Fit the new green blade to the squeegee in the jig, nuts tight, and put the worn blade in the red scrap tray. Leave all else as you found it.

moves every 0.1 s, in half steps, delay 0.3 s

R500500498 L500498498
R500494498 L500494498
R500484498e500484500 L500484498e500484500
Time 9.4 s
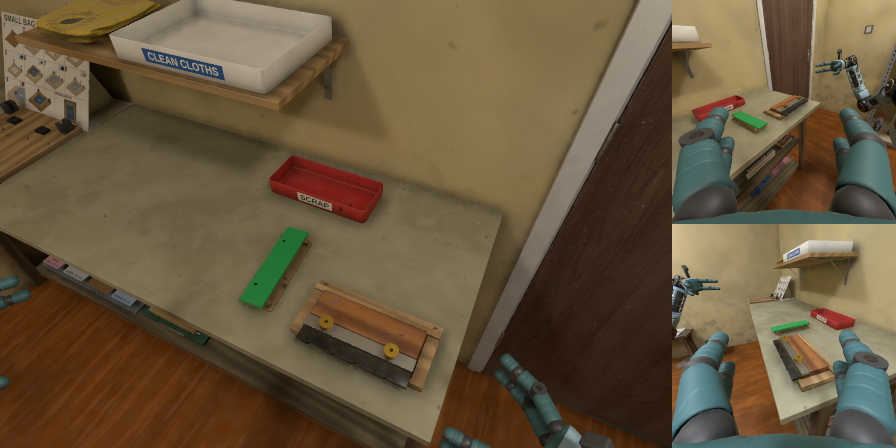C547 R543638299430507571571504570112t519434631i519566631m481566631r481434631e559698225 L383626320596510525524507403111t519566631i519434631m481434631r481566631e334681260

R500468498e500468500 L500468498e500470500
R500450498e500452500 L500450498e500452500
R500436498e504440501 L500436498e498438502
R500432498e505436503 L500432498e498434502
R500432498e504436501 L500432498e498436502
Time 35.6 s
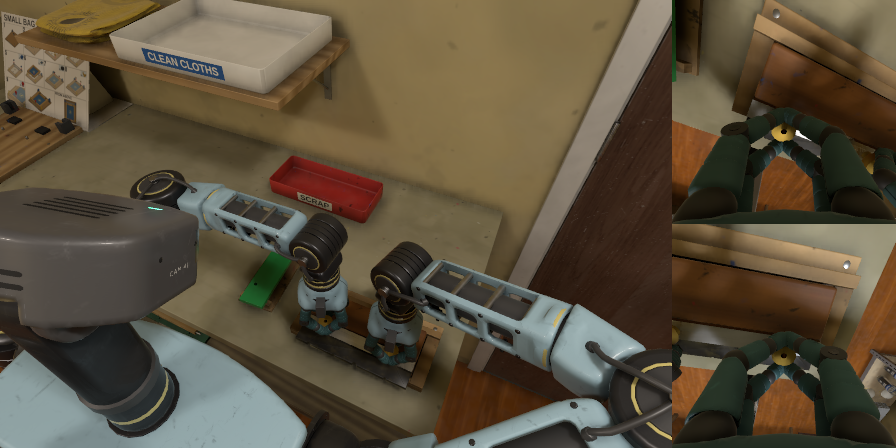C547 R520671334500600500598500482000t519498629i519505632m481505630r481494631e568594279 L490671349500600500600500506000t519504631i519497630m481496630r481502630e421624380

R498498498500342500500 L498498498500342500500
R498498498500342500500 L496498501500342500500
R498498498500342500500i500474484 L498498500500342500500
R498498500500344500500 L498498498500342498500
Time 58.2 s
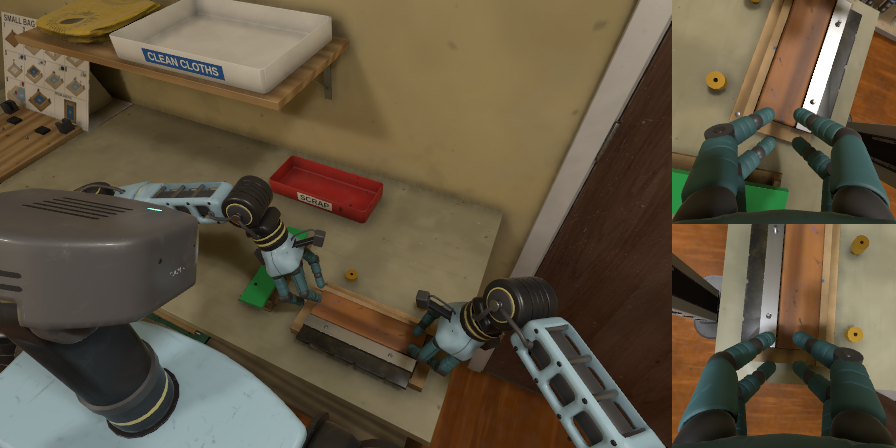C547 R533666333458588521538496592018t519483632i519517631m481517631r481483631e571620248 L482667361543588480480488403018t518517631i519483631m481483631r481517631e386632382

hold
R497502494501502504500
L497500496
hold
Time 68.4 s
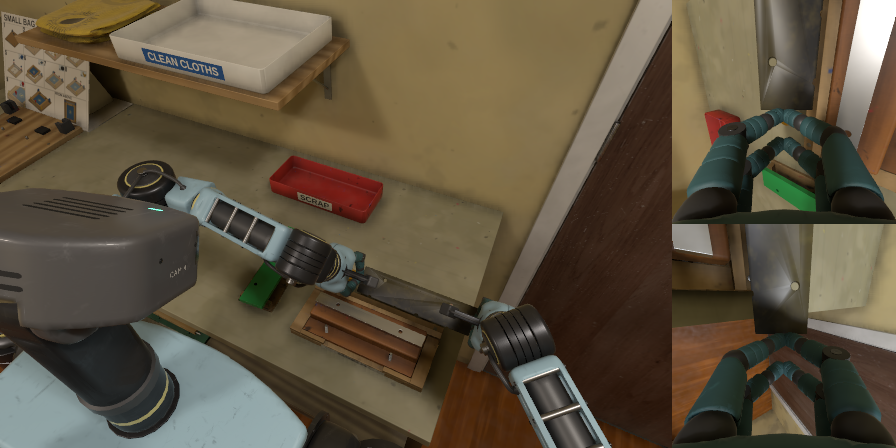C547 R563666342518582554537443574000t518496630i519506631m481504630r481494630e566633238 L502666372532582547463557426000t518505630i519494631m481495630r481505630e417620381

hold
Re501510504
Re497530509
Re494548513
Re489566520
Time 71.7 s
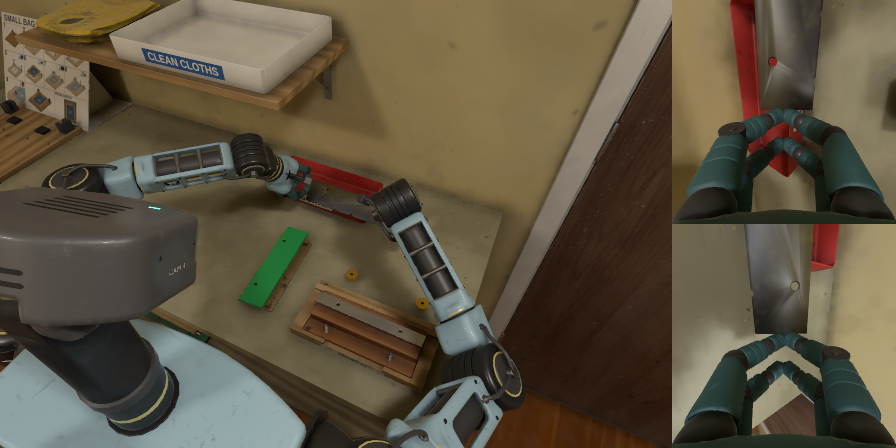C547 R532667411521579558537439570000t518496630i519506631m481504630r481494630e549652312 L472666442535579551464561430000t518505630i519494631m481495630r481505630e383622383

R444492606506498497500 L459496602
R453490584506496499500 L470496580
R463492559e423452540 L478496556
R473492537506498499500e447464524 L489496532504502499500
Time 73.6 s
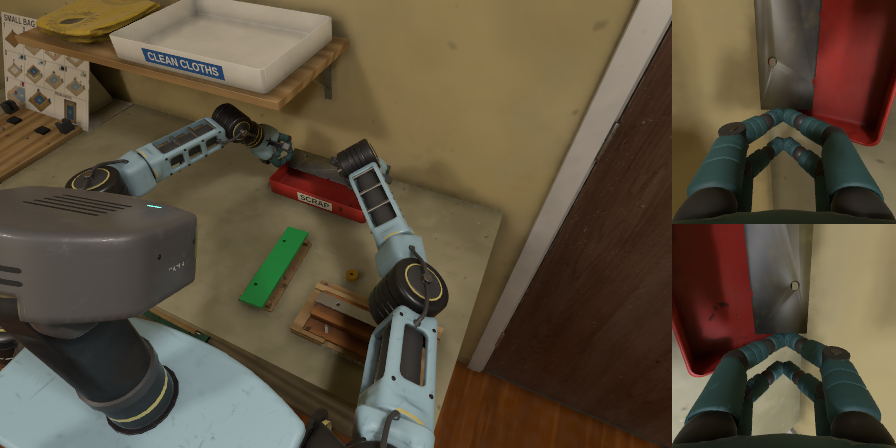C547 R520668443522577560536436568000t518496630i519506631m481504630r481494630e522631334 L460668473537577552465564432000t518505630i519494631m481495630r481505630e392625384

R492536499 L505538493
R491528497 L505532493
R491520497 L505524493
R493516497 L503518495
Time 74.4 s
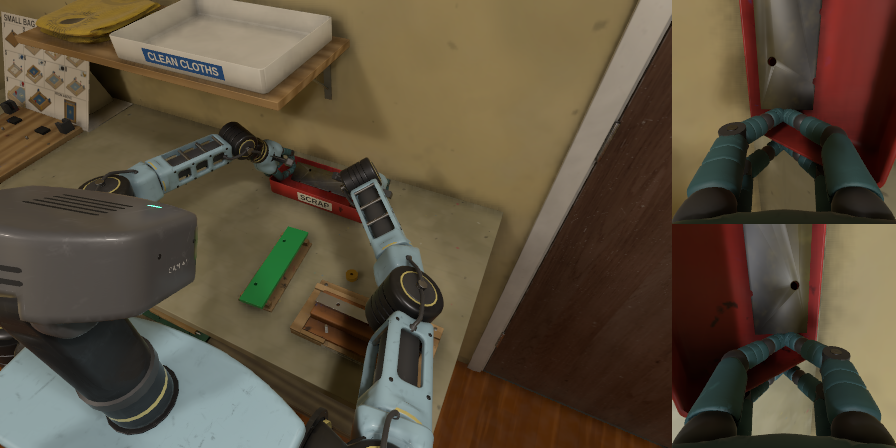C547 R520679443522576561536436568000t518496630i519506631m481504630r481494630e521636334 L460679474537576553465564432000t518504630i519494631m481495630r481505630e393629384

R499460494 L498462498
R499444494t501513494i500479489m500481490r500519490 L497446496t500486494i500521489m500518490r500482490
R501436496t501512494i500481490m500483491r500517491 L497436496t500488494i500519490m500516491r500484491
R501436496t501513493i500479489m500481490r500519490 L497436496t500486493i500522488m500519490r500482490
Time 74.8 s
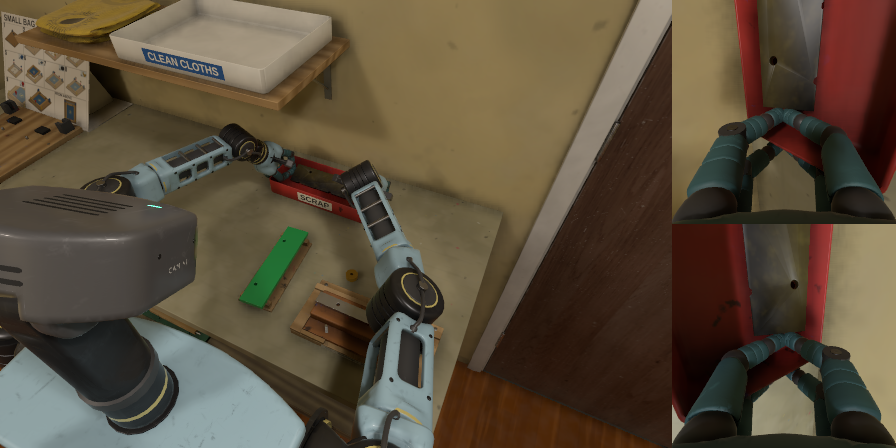C547 R521680443521576561536436568000t518496630i519506631m481504630r481494630e522636333 L460680474537576553465564432000t518504630i519494631m481495630r481505630e393630384

R501446496t500515492i500477487m500479488r500522488 L500444498t500485492i500524486m500521488r500479488
R501458496t500516492i500476486m500478487r500523487 L500458498t500484491i500525485m500522487
L502474498
R499486496
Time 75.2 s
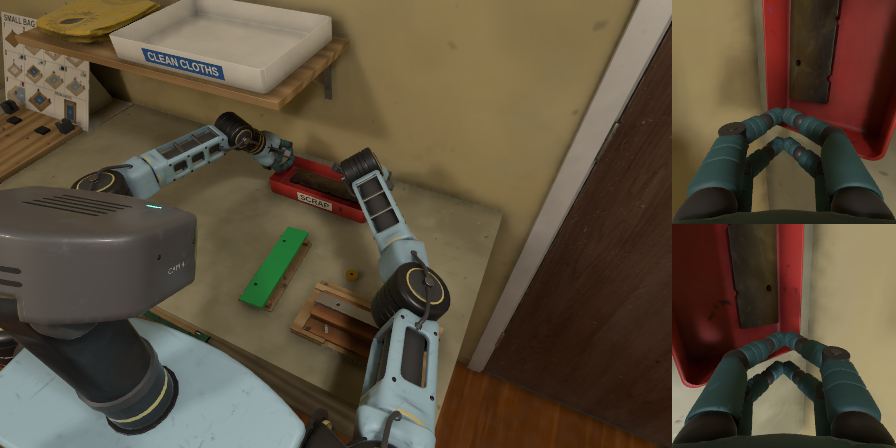C547 R521671443521576561535436568000t519496631i519506631m481504630r481494630e524633334 L460671474537576553465564432000t518504631i519494631m481495630r481505630e392626384

Rt500509495i500484492m500486493r500514493 Lt500490495i500517491m500513493r500487493
Rt500502498i500494497m500496498r500504498 L499496496t500497498i500506497m500503498r500497498
Rt500501499i500496498m500498499r500502499 Lt500498499i500505498m500502499r500498499
Lt501498499i500505498m500502499r500498499
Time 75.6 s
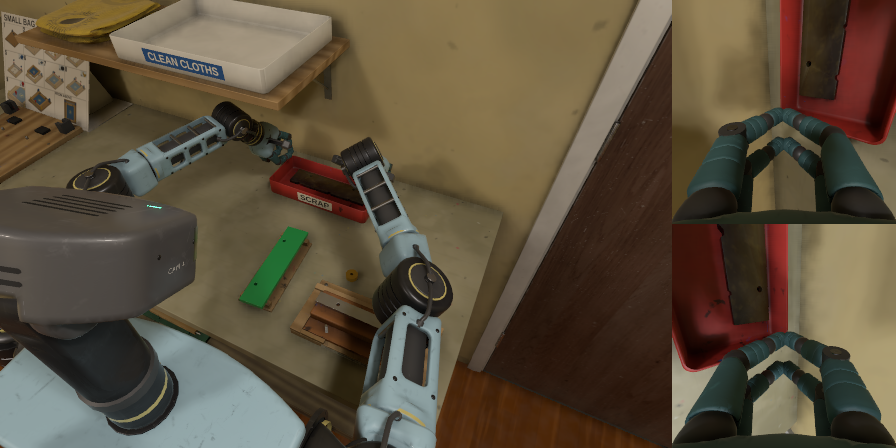C547 R521666443521576561535436568000t518496631i519506631m481504630r481494630e524630334 L460666474537576553465564432000t518504630i519494631m481495630r481505630e392624384

Rm500497498r500503498
Lt500498499i500505498
R503498493i500496498 L503498495
R505498493t500502499 L503498493
Li500504498
hold
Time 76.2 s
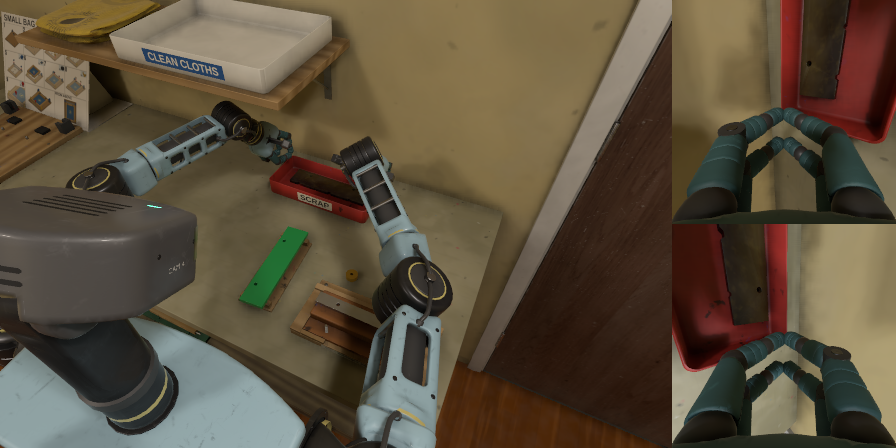C547 R520666443521576561535436568000t518494631i519507631m481505630r481492630e524630334 L460666474537576553465564432000t518506631i519493631m481493631r481507630e392624384

hold
R502498486 L502496488t500498499r500498499
R502498473 L504496473t500508501i500494500m500493501r500507501
R504498451e555532473 L504496451t500527503i500474503m500474503r500526503
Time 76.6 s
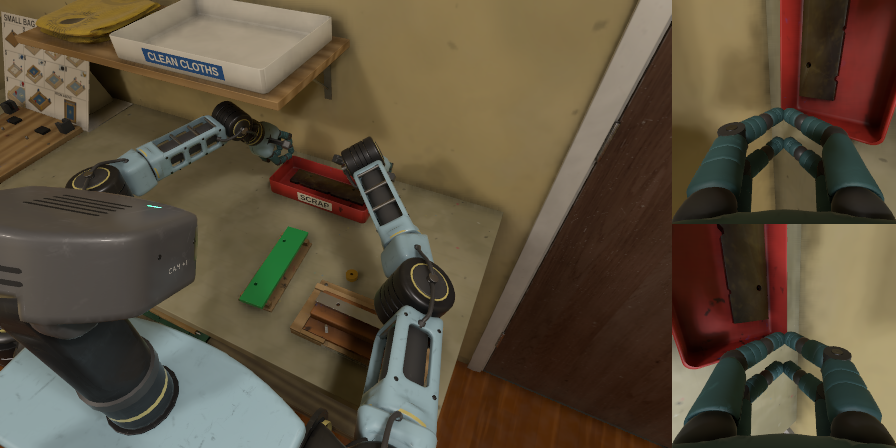C547 R521666443521576561535436568000t518494631i519507631m481505630r481492630e525630334 L460666474537576553465564432000t518506631i519493631m481493631r481507630e392624384

R507496426 L505494426t500540501i500460501m500461501r500539501
R509494399 L507494400t500534498i500464499m500466499r500534499
R511494377 L507494379i500478497r500521498
R512494358498498502500 L509494367496494501500t500506498
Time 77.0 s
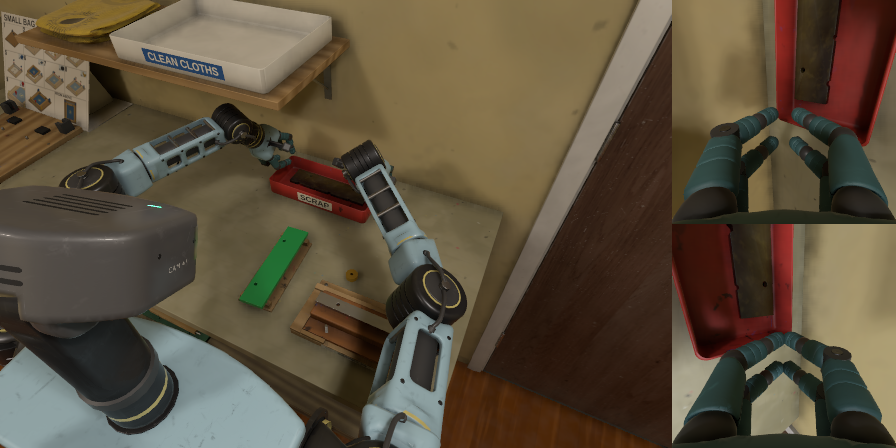C547 R521666439521576561535436568000t518494631i519507631m481505630r481492630e529632332 L461666470537576553465565432026t518523633i519480633m481480633r481520633e389624384

R513496350497496507500t500502499e595536410 L509496365494488503500i500497499
R514496346494494511500i500497498m500497499e590530401 L511498375488476504500
R516496346491492518500e581524396 L511498389485464506500
R516494346488488524500 L510498407479450507500i500501500
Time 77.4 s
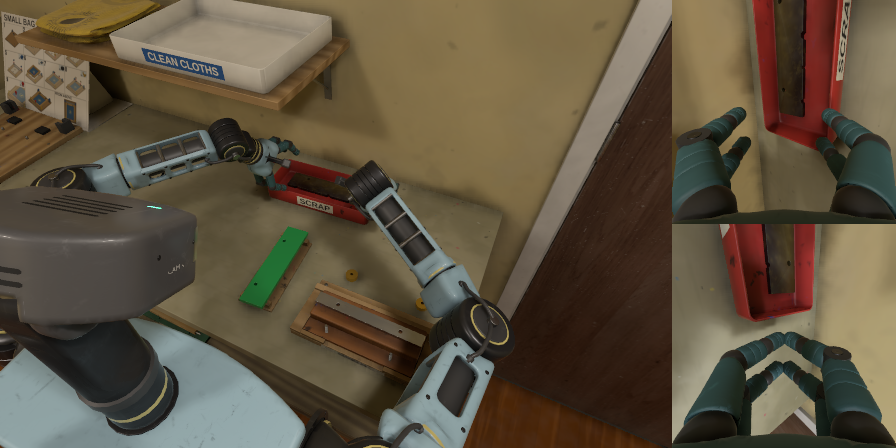C547 R523665420520576562535435568000t518494631i519507631m481505630r481492630e545639322 L462665452536576554466564432079t518548631i519452631m481453631r481545631e378623381

R518494345485484531500 L508500420475438510500
R518494345483484535500 L505500430471430509500t500499500m500501500r500499500
R518496345482484539500 L504500435469424507500r500499500
R516496346482484541500 L502500435468422503500
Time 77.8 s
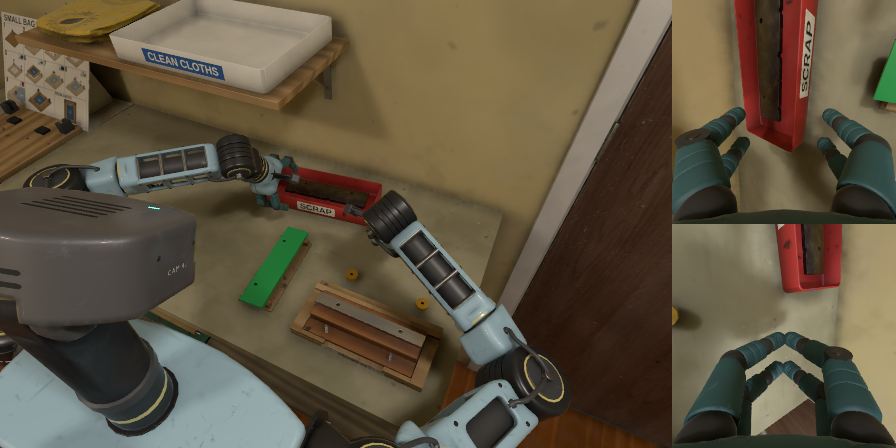C547 R525664397510580560537441572000t518494631i519507630m481505630r481492630e559643306 L463665435524581553478558421079t518548631i519452631m481452631r481547631e377621381

R516496346482484541500 L500502435468422501500
R517496348484486541500 L498502434467424499500
R517496348484486543500 L497502432469424495500e543500503
R517496352484488543500 L495502430469424493500e529504502
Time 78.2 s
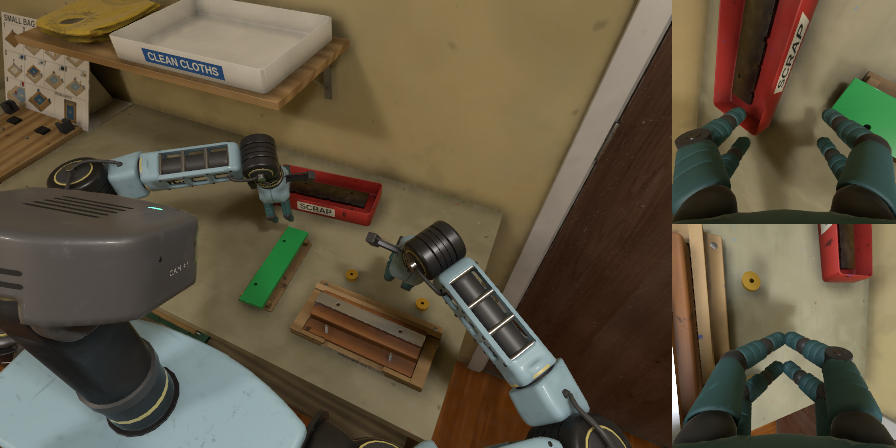C547 R528664373488584553541456580000t518494631i519508630m481505630r481492630e569642284 L464665425502590543511543410078t518547631i519452631m481453631r481547631e387620383

R516498358484490543500 L495504430470424489500e518506501
R514500372484492541500 L495508428472426486500
R515506390486494541500 L494514426475430484500
R515514415488498538500 L494518426477434483500
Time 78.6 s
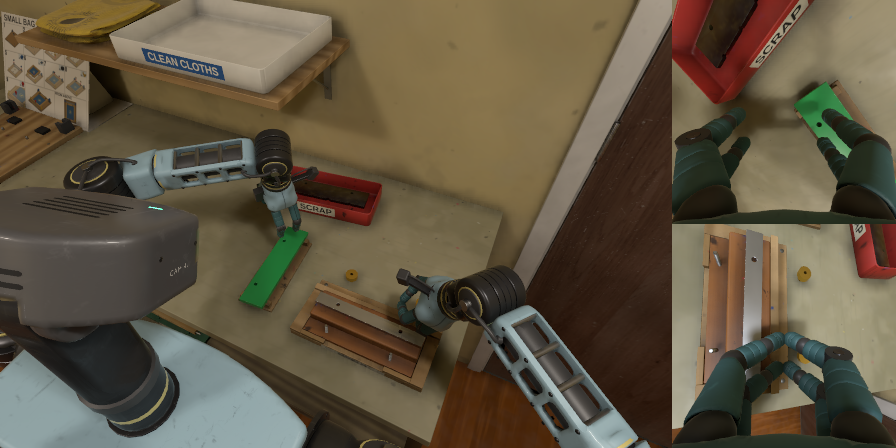C547 R531664349466583544543472586000t518494631i519508630m481505630r481492630e573629255 L463666414490596526549527417078t518547631i519452631m481453631r481547631e393620384

R514522437490498538500 L495520428481438483500
R511526456493500531500 L496520434483446484500
R508526470494498525500 L497520442488456486500
R505522481495500519500e504520499 L497516456490468489500
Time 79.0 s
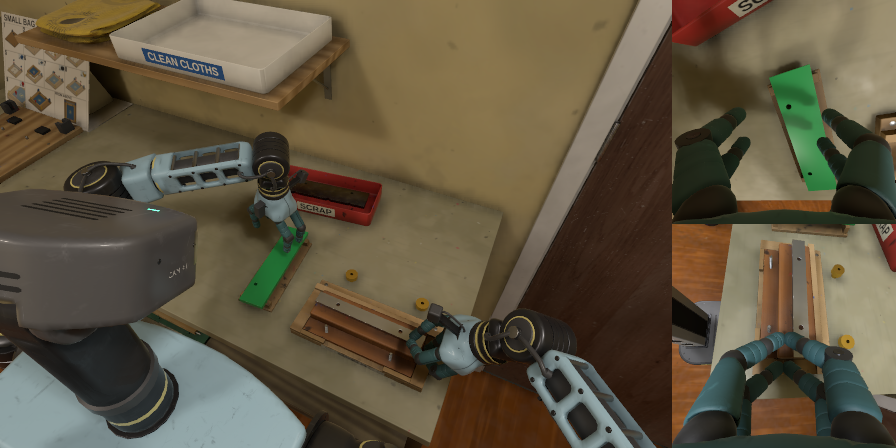C547 R532666332448577536544489589000t518494631i519508630m481505630r481492630e566609238 L463668402492599509578512439078t518547631i519452631m481453631r481547631e393622384

R502516488496500513500e506528501 L497510468493478491500
Re504522499 L497506482
hold
R498502498498498500500
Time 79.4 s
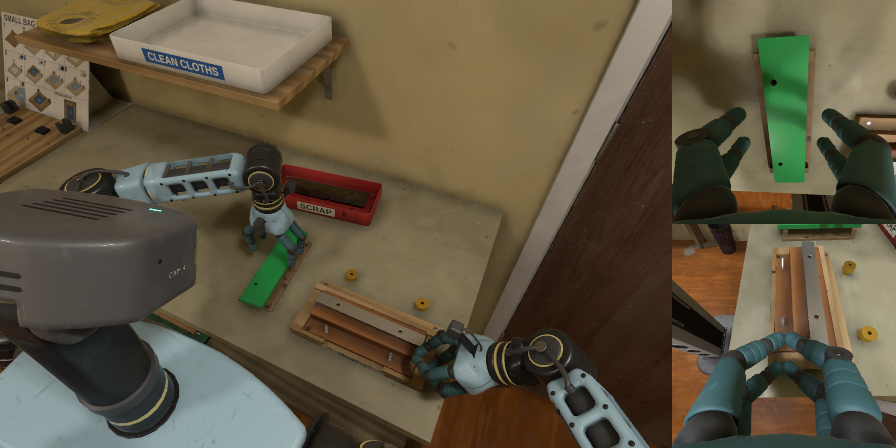C547 R534669327437570533545498589000t518494631i519508630m481505630r481492630e564608236 L463671393498600502591502458078t518547631i519452631m481453631r481547631e389625384

R498500498
hold
hold
hold
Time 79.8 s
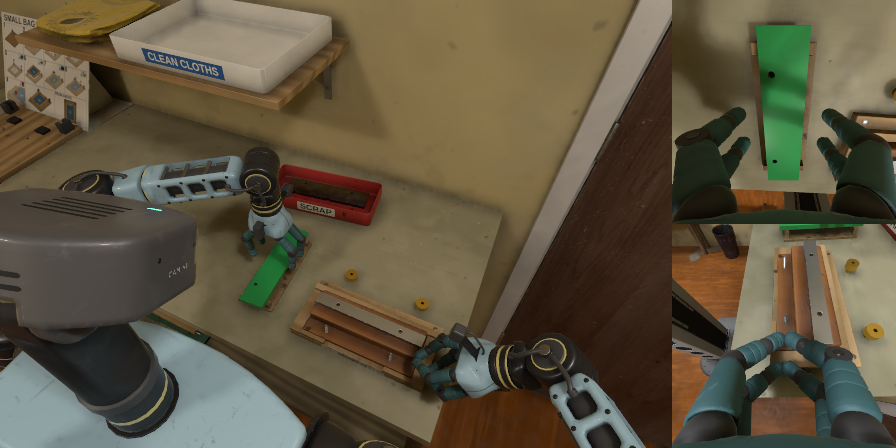C547 R534670326435569532545500589000t518494631i519508630m481505630r481492630e565610235 L463672392500600500592500462078t518547631i519452631m481453631r481547631e387626383

hold
hold
R496498501 L496500501
R496498503
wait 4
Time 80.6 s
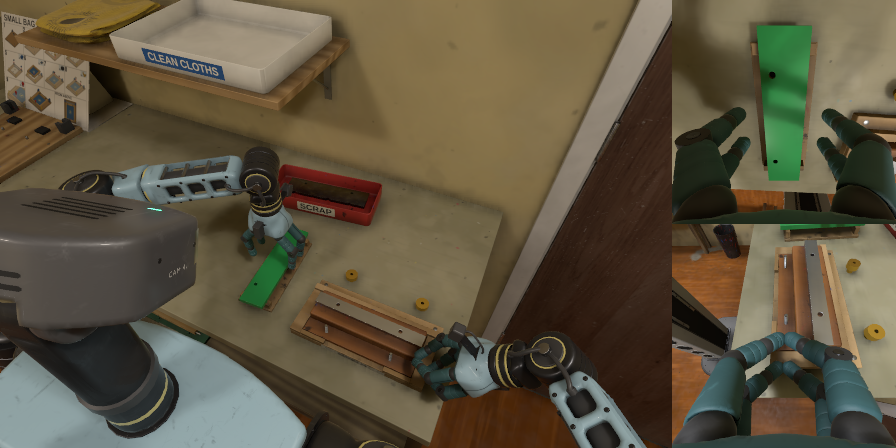C547 R534670327435569532544500590000t518494631i519508630m481505630r481492630e565611236 L463672392500600500592500462078t518547631i519452631m481453631r481547631e387626383

L498504500t500494500i500505500m500505500r500495500
L498508500
L498516500t500494500i500505500m500505500r500495500
L498522498t500494500i500505500m500505500r500495500
L498526498t500494500i500505500m500505500r500495500
L498526498t500495500i500505500m500505500r500495500
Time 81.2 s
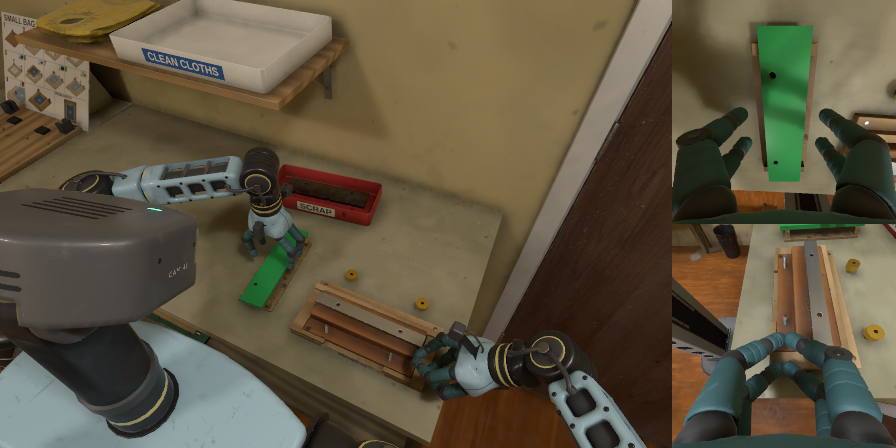C547 R534670327435569532544500590000t518494631i519508630m481505630r481492630e565611236 L463672392500600500592500462071t518543631i519455631m481456631r481544631e387626383

L498520498t500495500i500505500m500505500r500495500
L498516498t500495500i500505500m500505500r500495500
Lt500495500i500505500m500505500r500495500
Rr500504499 Lt501500500i500505500m500505500r500495500
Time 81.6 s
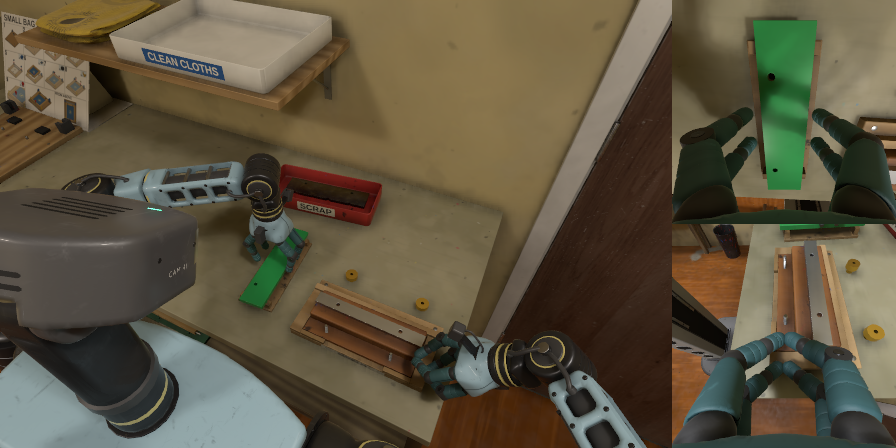C547 R534670327435569532544500590000t518494631i519508630m481505630r481492630e565611236 L463676392500600500592500462059t518536631i519461631m481461631r481538631e387628383

Lt500502500i500501500m500505500r500495500
L498500500m500499500r500499500
L498496500t500492499i500511498m500511498r500489498
L498492500t500484497i500523495m500523495r500477494
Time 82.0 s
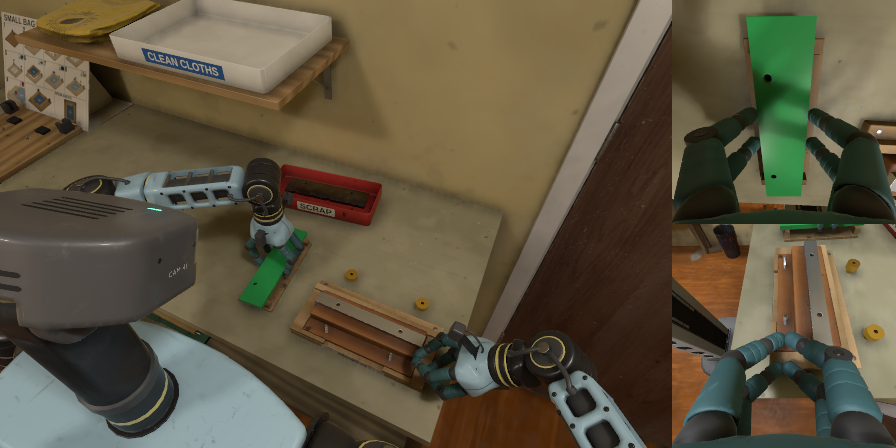C547 R534670327435569532544500590000t518494631i519508630m481505630r481492630e565611236 L463678392500600500592500462051t519533631i519465631m481466631r481533631e387629383

L498480498t500479495i500531491m500531491r500469490
L498470498
L498460498
L498456498
L500462498
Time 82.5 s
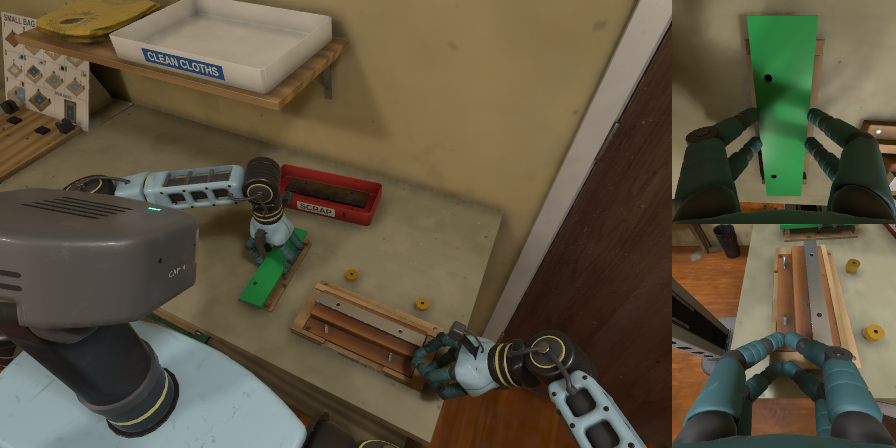C547 R534670327435569532544500590000t518494631i519508630m481506630r481493631e565611236 L463677392500600500592500462047t518531631i519467631m481468631r481531631e387629383

L498472498
L498482500
L498490500
hold
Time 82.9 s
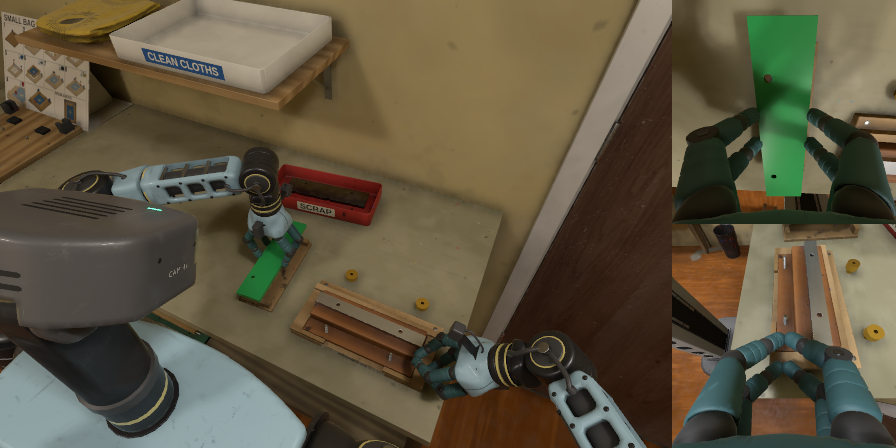C547 R534670327435569532544500590000t518494631i519508630m481506630r481493631e565611236 L463671392500600500592500462046t518530631i519467631m481468631r481531631e387626383

hold
hold
hold
hold
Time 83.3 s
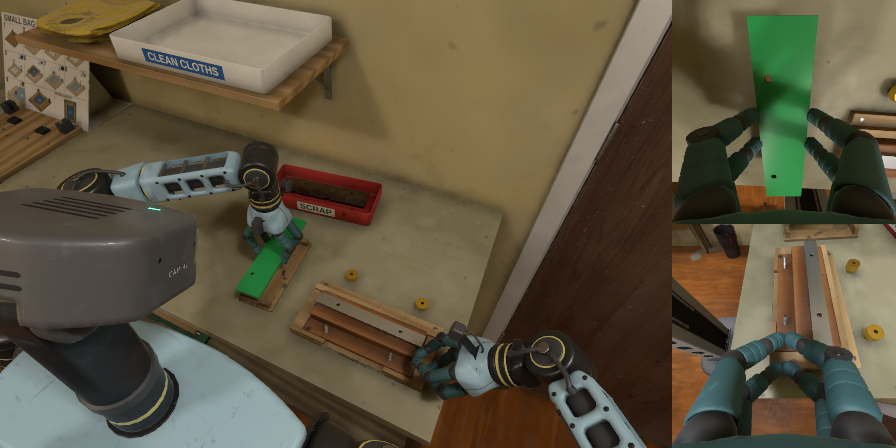C547 R534670327435569532544500590000t518494631i519508630m481506630r481493631e565611236 L463669392500600500592500462046t518530631i519467631m481468631r481531631e387625383

L503498493500506500500
L510498488500512500500
L525498478500526500500
L539498466500540500500
L555498453500558500500
L568496443500572500500
L577496435500582500500
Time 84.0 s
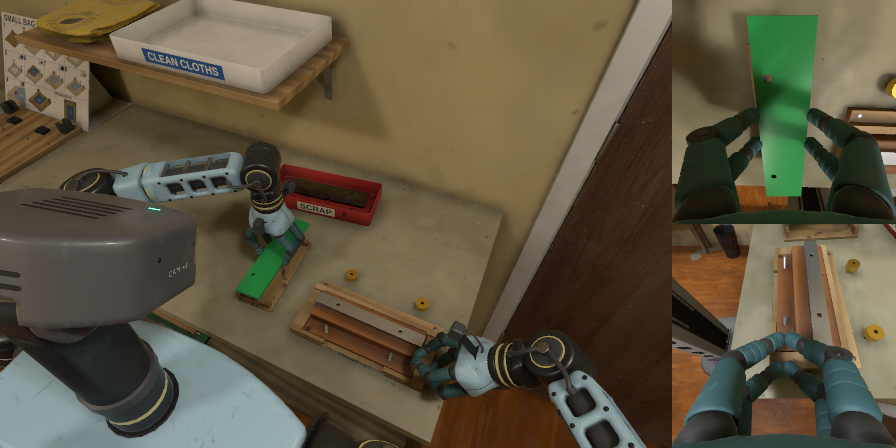C547 R534670327435569532544500590000t518494631i519508630m481506630r481493631e565611236 L464669391500600500590500456046t518530631i519467631m481468631r481531631e389625384

L582496430500588498500
L584496428500590498500
L584496426500590498500
L584496426500590498500
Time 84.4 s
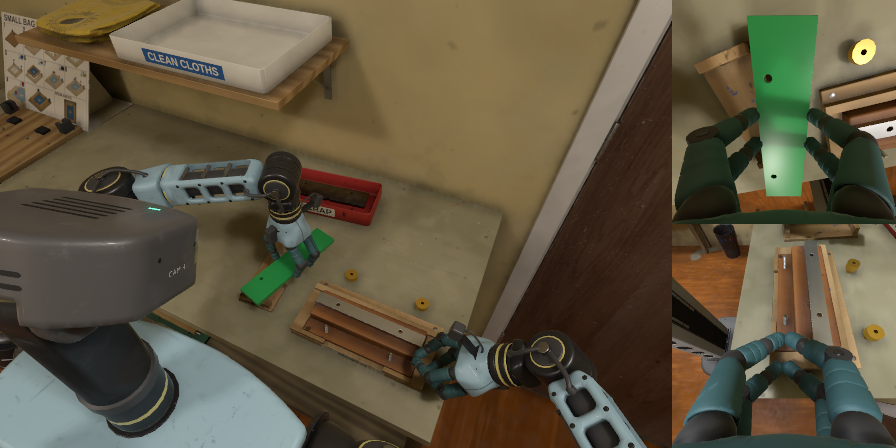C547 R534670327435569532544500590000t518494631i519508630m481506630r481493631e565611236 L474669383499600500570500428046t518530631i519467631m481468631r481531631e399625384

L584498426500588498500
L580498429500584498500
L574498432500576498500
L567498435500566498500
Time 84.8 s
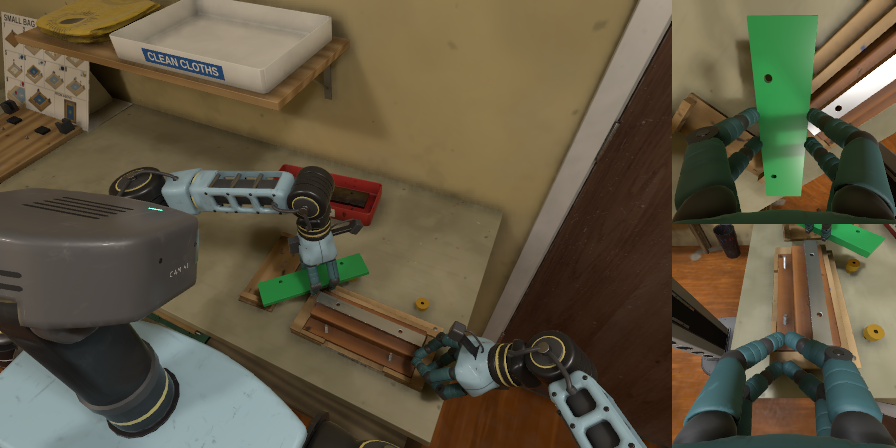C547 R534670327435569532544500590000t518494631i519508630m481506630r481493631e565611236 L488669372500600500528500404046t518530631i519467631m481468631r481531631e413624382

L559498438500556498500
L550500444502546498500
L542500447502538498500
L533500454500530500500
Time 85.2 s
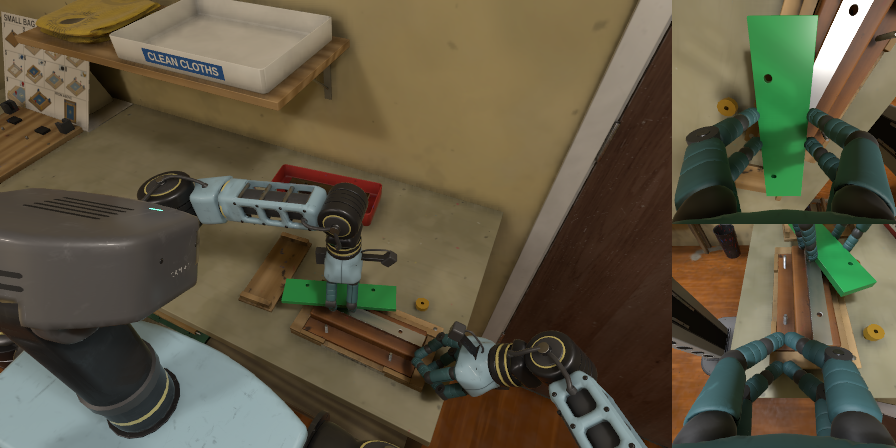C547 R534670327435569532544500590000t518494631i519508630m481506630r481493631e565611236 L501669362500600499485499401046t518530631i519467631m481468631r481531631e426623378

L526500461500524500500
L520500471500518500500
L513500480
L506500489500506498500
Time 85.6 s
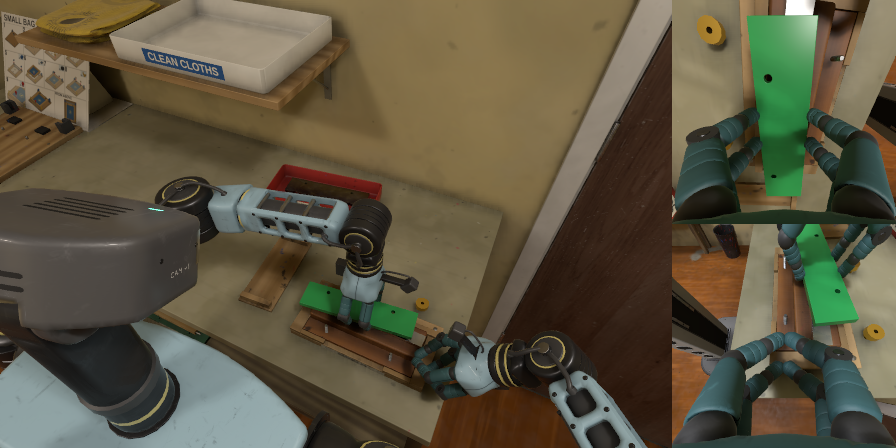C547 R534670327435569532544500590000t518494631i519508630m481506630r481493631e565611236 L508669353500600500462500407046t518530631i519467631m481468631r481531631e435623373

hold
hold
Rr500503498
hold
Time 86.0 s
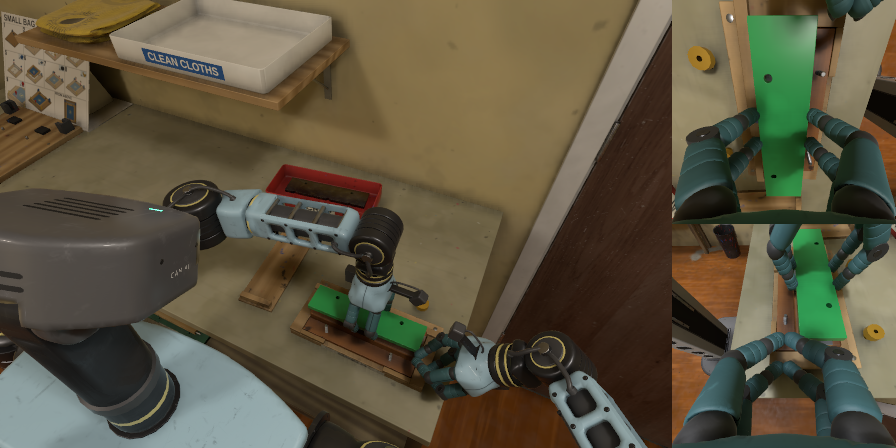C547 R534670327435569532544500590000t518494631i519508630m481506630r481493631e565611236 L512669350500600500455500411046t518530631i519467631m481468631r481531631e438622371

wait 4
L495498493
R495500497 L492498485
R493500495 L486498474
R491500493 L480498463
R489500494 L474500453
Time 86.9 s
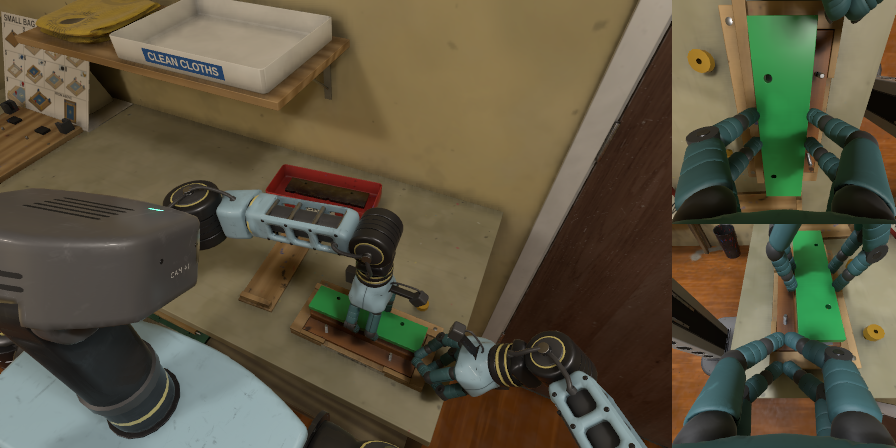C547 R534670327435569532544500590000t518494631i519508630m481506630r481492630e565611236 L512669349500600500455500411046t518530631i519467631m481468631r481531631e438623371

R489500494 L474500449
R487502494 L474502453
R487500496t500506498i500493497m500493497r500507498 L478502461
R488500500t500514494i500485493m500485492r500515493 L483504470
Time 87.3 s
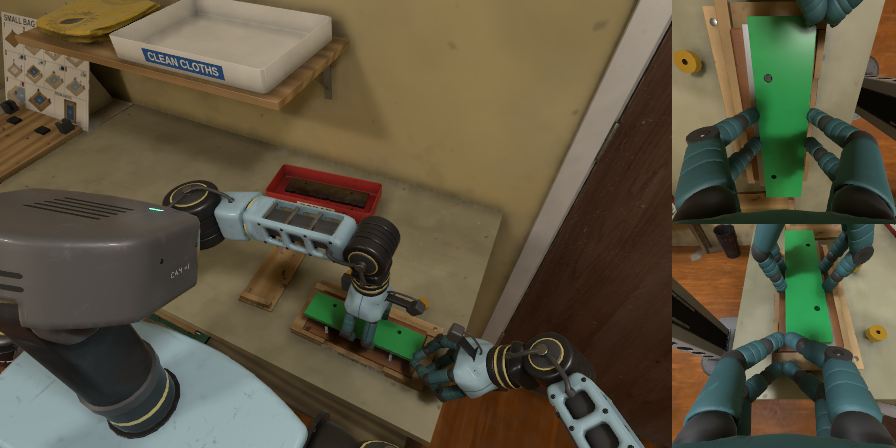C547 R533671326435569532544500590000t518494631i519507630m481506630r481492630e565610235 L509670344501600500455500411046t518530631i519467631m481468631r481531631e438623371

R490498504t501521489i500479488m500478486r500523487 L489506480
R493498507m500478487 L494508485
R493498507t501522489i500484490 L496508488
R492500503500500500500t500520490i500483490 L497508496i500533490m500532490r500472491
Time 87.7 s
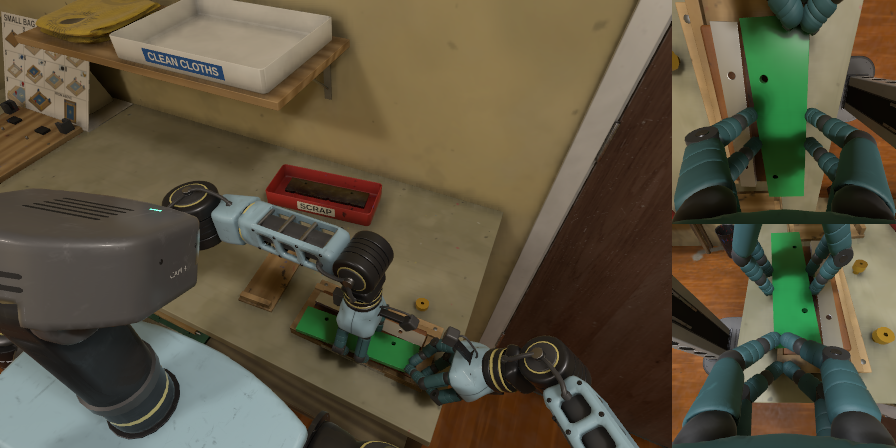C547 R531671325435569531544500590000t518490633i519502628m481505630r481493630e564610235 L506670339501600500457501410046t519528630i519465631m481467631r481530631e437623371

R492500501 L498508500
R490498502t500513494i500490495m500487493r500514493 L498508500500502500500
R490498502t500506498i500500501m500497499r500503499 L498506500
R488498504t500505498i500502501m500498499r500502499 L496504501
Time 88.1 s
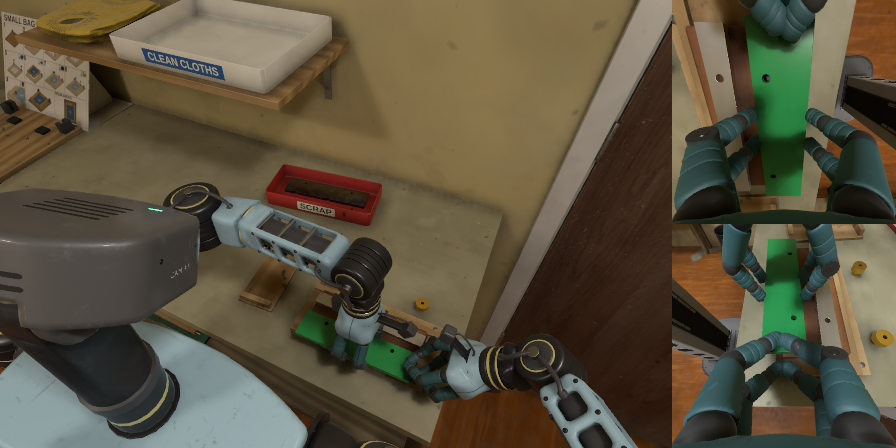C547 R530671326435569532544500590000t519492632i519501628m481504630r481494630e565610235 L506672337500600500455500411046t518529630i519466631m481467631r481530631e437624371

R488500504t500504498i500501500m500498499
R486500504 L494500501
R486498504
R486498504
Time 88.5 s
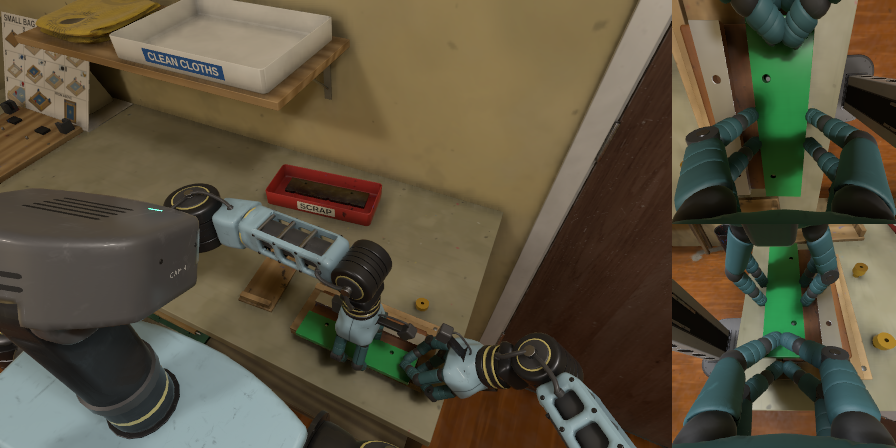C547 R529671326435569532544500590000t519492632i519504629m481505630r481493630e565610236 L506673337500600500455500411046t518529630i519466631m481467631r481530631e437625371

R486498504
Rr500503499 L498500498
Ri500500499
Rt500503498
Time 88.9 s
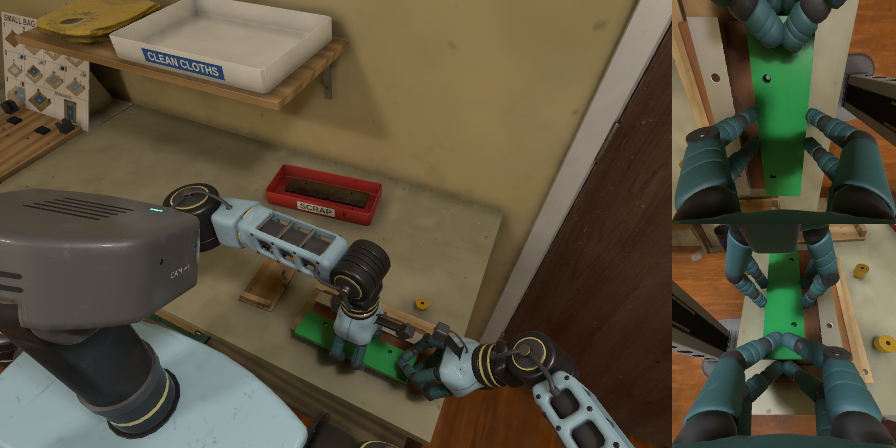C547 R528671327435570531544500590000t519492632i519505629m481506630r481493630e565611236 L505673337500600500454500411046t518529630i519466631m481467631r481530631e437625372

hold
Ri500499500
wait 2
Lt500491498i500517496m500517496r500486497
Lt500501500i500501500m500499500r500499500
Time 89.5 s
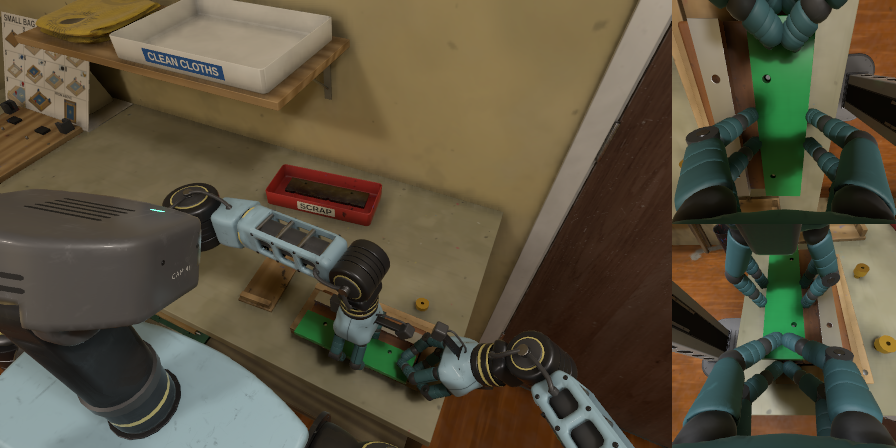C547 R528671327436570531544500590000t519492631i519505628m481506630r481493630e566611236 L505673337500600500454500411047t518530630i519466631m481467631r481530631e436625372

Lt500502500i500498500m500498500r500502500
Lt500504500i500496500m500496500r500504500
Lt500506500i500495500m500495500r500506500
Ri500500501 Lt500506501m500495500r500506500
Lt500503501i500499500r500504500
Li500501500m500497500
Ri500499500 L496496499m500499500
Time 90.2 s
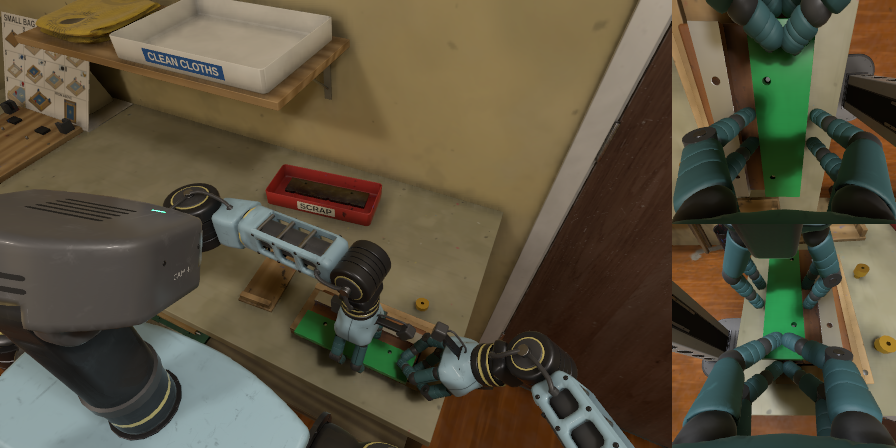C547 R528671327436570531544500590000t519492631i519505628m481506630r481492630e566611236 L506673337500600500454500411057t518535630i519462631m481462631r481535631e437625372

L494494499m500501500
Ri500499499r500502499 L494488501m500502500
L490480504m500503500
Rm500498499 L490476504
L490478504
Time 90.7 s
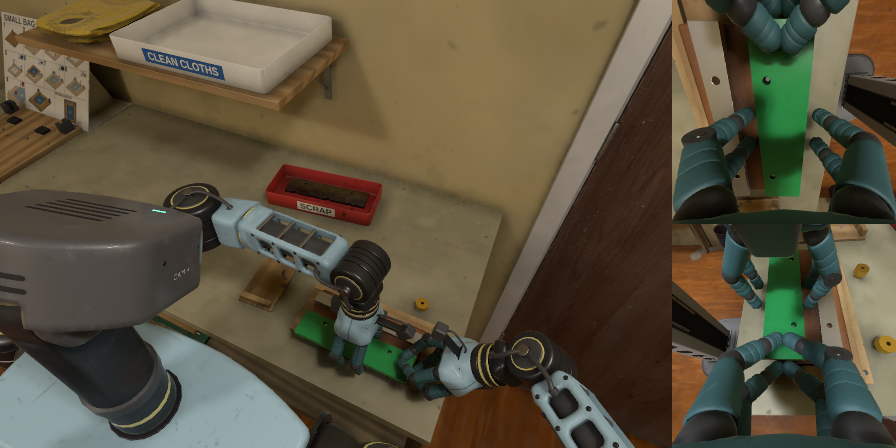C547 R528671327436570531544500590000t519493631i519506629m481505630r481492630e566611236 L505673337500600500454500411059t518537631i519462631m481460631r481538631e437625372

Rr500503499 L492484501
L494490501
hold
hold
